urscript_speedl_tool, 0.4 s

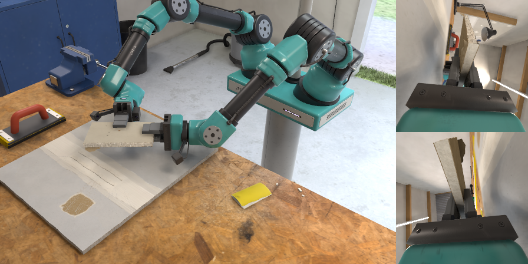R -231 651 948, -1 -1 -100, 0 100 -1, 12. L -149 651 923, -100 0 2, 0 -100 1, 14. Camera 736, 0 58 82, 100 0 0

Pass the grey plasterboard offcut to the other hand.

speedl(in_tool([0.000, 0.001, 0.000, 0.00, 0.00, 0.00]), a=5) # right
rq_move(230) # right
speedl(in_tool([0.000, 0.000, 0.000, -0.01, 0.00, 0.01]), a=5) # left
rq_move(180) # left
